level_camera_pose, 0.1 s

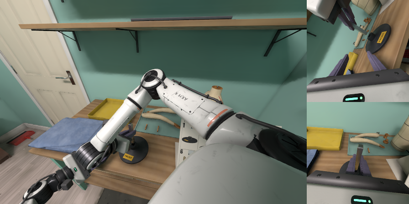R -116 442 376, 29 54 79, 94 1 -35, 16. L -259 508 335, 55 15 82, 43 79 -43, 75. Base. Head -47 33. Camera 593, 0 55 84, 100 0 0
R471611344529554579594501465016 L435627334555515582543579457075 B500500500 E500500

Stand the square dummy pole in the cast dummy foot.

R470612343528553580594501466000
